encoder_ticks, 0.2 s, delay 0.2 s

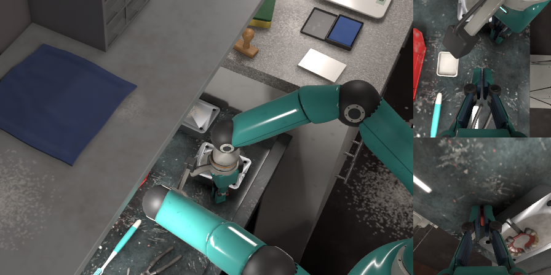R joints -8 51 83 -25 52 -25, 570 -136 15, 0 0 -100, 76 -65 0, 5. L joints -12 56 67 17 55 -87, 606 -30 87, 1 -56 -83, -100 -1 0, 2. Torso joints 453. Camera 275 735 1418, 22 -57 -79, -90 -44 6
1960,2626,2989,1760,2640,1761,5,1912,2685,2811,2238,2670,1055,2,453

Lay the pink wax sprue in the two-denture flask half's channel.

1956,2620,2986,1763,2649,1760,2,1912,2685,2812,2238,2670,1055,6,453
